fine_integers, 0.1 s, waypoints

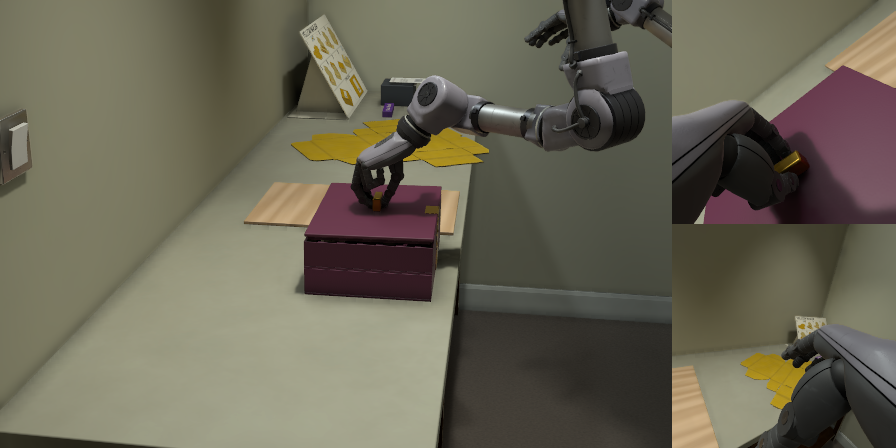R 431 -227 333, 38 42 -82, 92 -14 36, 96, tips 15 -12 123, 26 105 124, 5 106 125, -16 106 122, -40 102 103. L 324 327 130, 2 1 -100, -72 -69 -2, 9, tips 15 -36 123, 22 -60 125, 5 -59 124, -12 -43 56, -28 -40 50. Base. Camera -983 1381 676, 76 -56 -33, -59 -81 0
43119,-22711,33345,-21446,-20343,-9156,9600,1501,-1206,12306,2592,10543,12444,500,10633,12532,-1610,10619,12174,-3972,10202,10318,32380,32698,13009,-28766,12299,-237,867,1532,-3594,12312,2159,-5974,12472,500,-5950,12421,-1174,-4252,5573,-2778,-4028,5040,0,0,0

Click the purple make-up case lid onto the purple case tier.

43130,-22707,33420,-21445,-20340,-9158,9600,1499,-1201,12307,2591,10539,12445,500,10631,12533,-1610,10615,12175,-3972,10200,10319,32380,32698,12409,-28753,12303,-266,0,1905,-6604,10841,2059,-4366,11831,500,-4477,11681,-1164,-4256,5566,-2737,-3955,5086,-9,5,0
